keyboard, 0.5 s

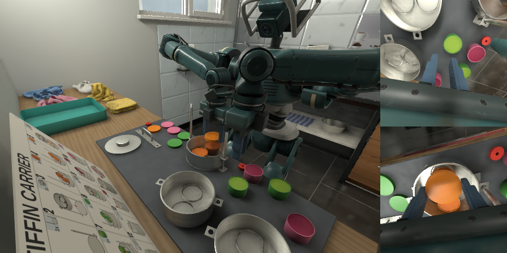R 91 334 567, 1 100 0, 67 -1 -74, 62. L 126 260 364, 0 100 0, 62 0 78, 22. Base. Camera 433, 1 47 88, 100 -1 0

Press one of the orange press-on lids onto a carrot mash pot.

R> f2 x10 L> a2 f57 s6 q14
